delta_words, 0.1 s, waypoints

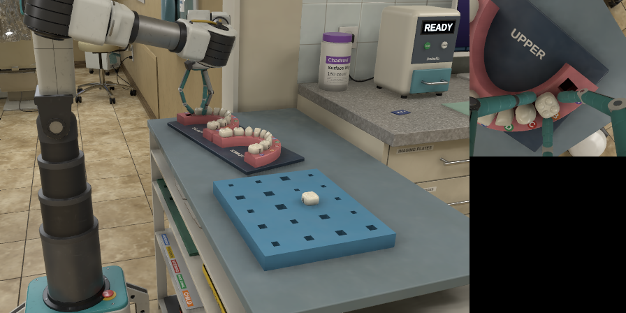R -114 472 1605, 0 100 0, -66 0 76, 34, tips 0 -25 199, 20 11 199, -19 11 200. Base. Camera 527, 1 37 93, 100 -2 0

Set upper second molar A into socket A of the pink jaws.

R up 1 open 8t500497500i504503500m496502500 B500499500
